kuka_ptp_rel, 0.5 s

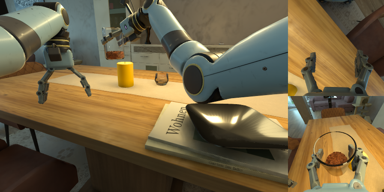R joints 66 4 67 38 -70 148, 810 -154 227, 74 52 -42, 58 -82 1, 79. L joints 74 -21 42 -7 -114 17, 634 28 63, -11 0 -99, 0 100 0, 104. Torso joints 277. Camera 168 -36 232, 86 -36 -37, -39 -92 0

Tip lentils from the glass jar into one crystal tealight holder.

R: PTP_REL {A1 2.24, A2 3.27, A3 -1.57, A4 -2.31, A5 -3.04, A6 -2.54}
R: GRIP(46.8)
